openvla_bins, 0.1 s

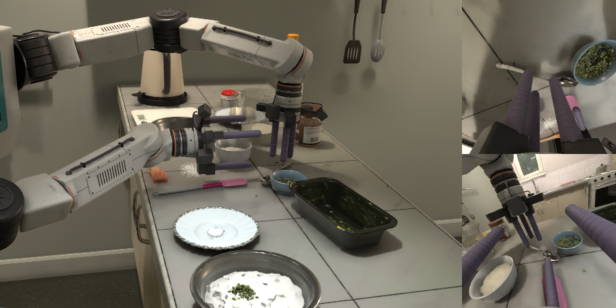R 42 -36 1365, 96 -7 27, 26 -16 -95, 116. L 131 2 1457, -7 95 30, 6 31 -95, 34. Camera 578, 4 -93 -36

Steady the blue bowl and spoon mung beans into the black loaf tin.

128 128 128 128 128 128 255 128 134 131 128 127 128 75
